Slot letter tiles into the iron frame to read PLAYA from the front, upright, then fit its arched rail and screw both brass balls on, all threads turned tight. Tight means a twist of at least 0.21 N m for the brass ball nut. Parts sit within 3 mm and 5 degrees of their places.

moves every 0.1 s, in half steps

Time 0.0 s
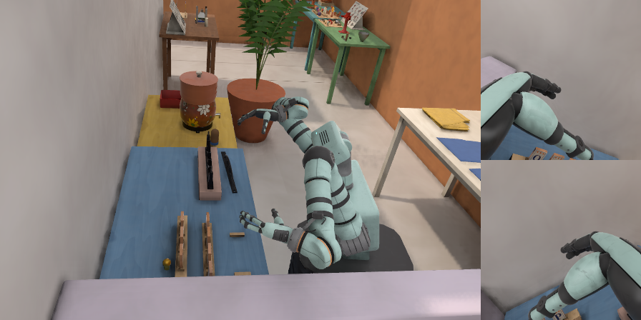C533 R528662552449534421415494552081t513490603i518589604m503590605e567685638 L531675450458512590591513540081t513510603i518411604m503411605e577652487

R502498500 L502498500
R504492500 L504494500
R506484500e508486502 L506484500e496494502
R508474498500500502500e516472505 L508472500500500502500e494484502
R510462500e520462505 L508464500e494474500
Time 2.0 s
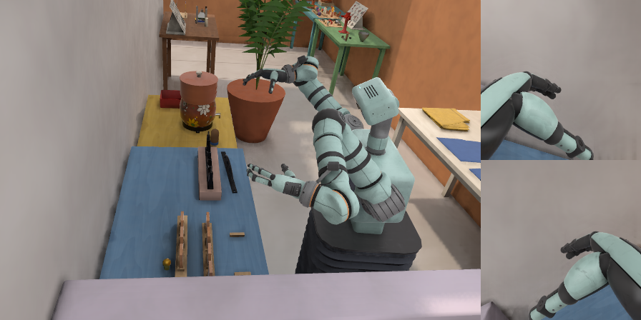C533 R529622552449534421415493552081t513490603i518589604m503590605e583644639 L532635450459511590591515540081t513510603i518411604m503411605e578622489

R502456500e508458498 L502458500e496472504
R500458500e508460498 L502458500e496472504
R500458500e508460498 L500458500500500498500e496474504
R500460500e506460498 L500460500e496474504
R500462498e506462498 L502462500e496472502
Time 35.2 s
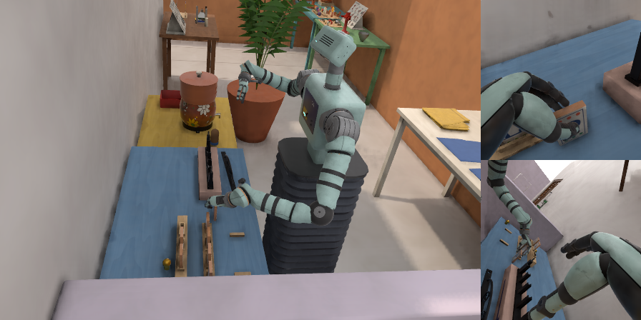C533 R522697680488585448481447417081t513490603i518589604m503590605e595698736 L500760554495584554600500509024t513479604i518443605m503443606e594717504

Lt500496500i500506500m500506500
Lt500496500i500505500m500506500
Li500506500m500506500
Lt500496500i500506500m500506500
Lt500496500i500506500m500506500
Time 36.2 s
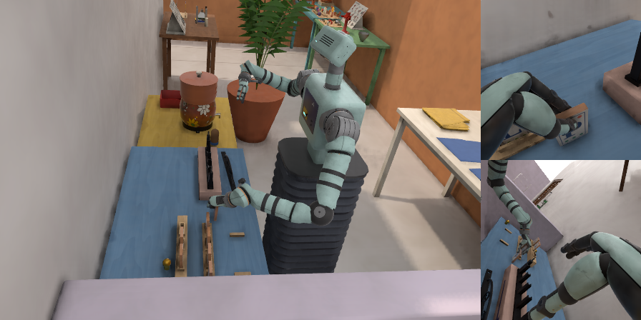C533 R522697680488585448481447417081t513490603i518589604m503590605e595698736 L500760554495584554600500509007t513474605i518455606m503454605e594717504

hold
L502486499t501483495i499509495m500506498
L502464499
L501436498t501485495i499511496m501507497
L502412501
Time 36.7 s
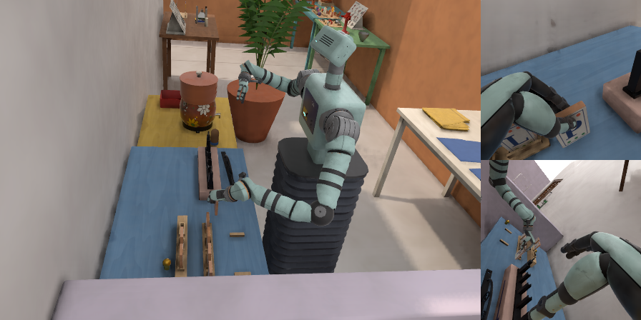C533 R522697680488585448481447417081t513490603i518589604m503590605e595698736 L500750554495584554600500509006t513472604i517454606m503454606e593715501

L502400499
L501394498
L501394502
L500396508
L497406526e456468494
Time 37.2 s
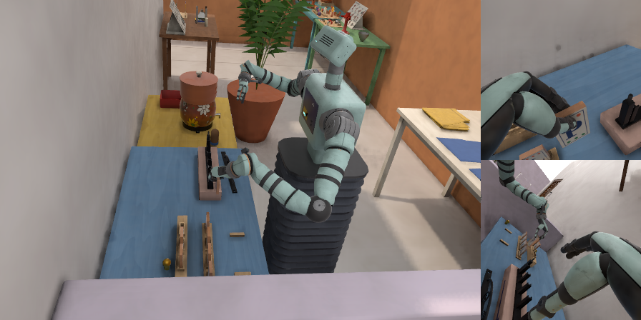C533 R522697680488585448481447417081t513490603i518589604m503590605e595698736 L500722556494584554600500510006t513472604i517454606m504454606e587704494

L493420552
L489442576
L486470592
L485486598
L484492599500498500500
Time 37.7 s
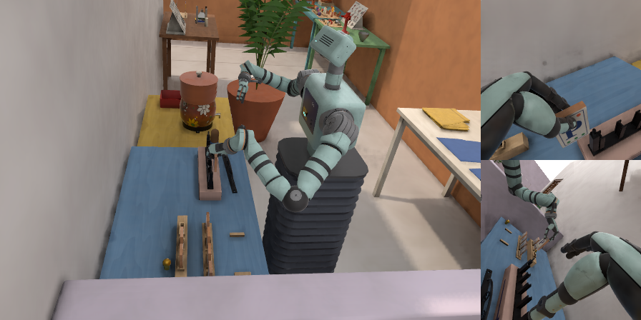C533 R522697680488585448481447417081t513490603i518589604m503590605e595698736 L495712579495584554600500510006t513472604i517454606m504454606e569703503

L487496598
L487500596
L490524578
L496560545
L500572515
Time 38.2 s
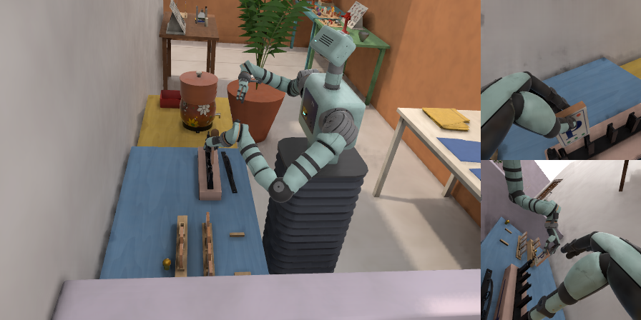C533 R522697681488585448481447418081t513490603i518589604m503590605e595698736 L492721600495584554599500510006t513472604i517454606m504454606e559708520

L503562497
L502540492
hold
L502502499
hold
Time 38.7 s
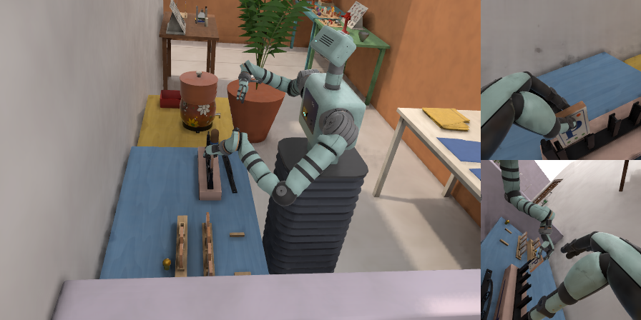C533 R522697681488585448481447418081t513490603i518589604m503590605e595698736 L492729599495584554599500510006t513472604i517454606m504454606e563712521

hold
L501502498495502503500
L498510499491504504500
L498520499493504502500
L501530498
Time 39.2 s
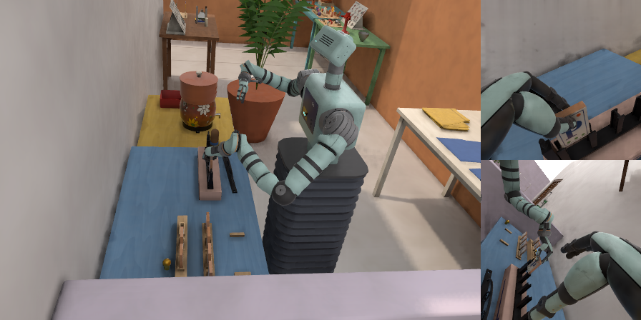C533 R522697680488585448481447418081t513490603i518589604m503590605e595698736 L491733599494587550600502508006t513472604i517454606m504454606e563712522

L503534497
L503534497
L502534499
L502532499
L502526499
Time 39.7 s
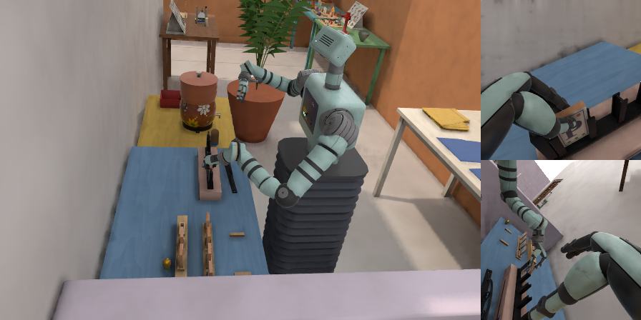C533 R522697680488585448481447418081t513490603i518589604m503590605e595698736 L491743599494587550600502508006t513472604i517454606m504454606e566716523

L502516499
L502508499
Lt500486496m500506498
hold
hold
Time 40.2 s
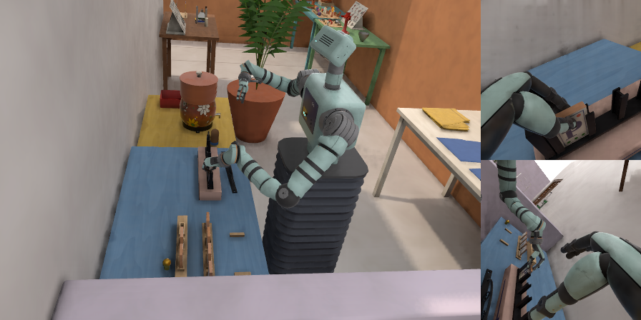C533 R522697680488585448481447418081t513490603i518589604m503590605e595698736 L491745599494587550600502508006t513473605i517454606m503454606e567716524

Lt500489497i500508497m500504498
Lt500496499i500503499m500501499
Lt500501500i500499500m500499500
Li500498500m500499500
Lt500502500i500498500m500498500
